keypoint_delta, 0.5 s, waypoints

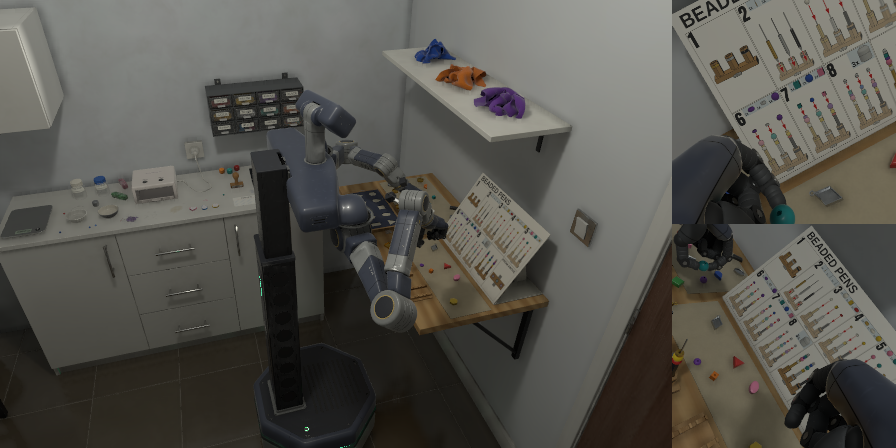R 278 939 1255, 0 100 0, 69 0 72, 12, tips 18 28 106, 17 66 108, 6 43 74, -10 40 66, -21 39 60. L 305 1060 1586, 7 97 -23, -97 0 -25, 6, tips 18 -31 106, 18 -61 108, 7 -44 68, -10 -41 61, -22 -41 55. Base. Camera 2062, 0 57 82, 100 0 0

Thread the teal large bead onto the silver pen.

R500500500503500503497500496i500499500m500500499r500500500l500500500 L455468400486501506479501492t500499499i500503499m500500501r500500500l500500500
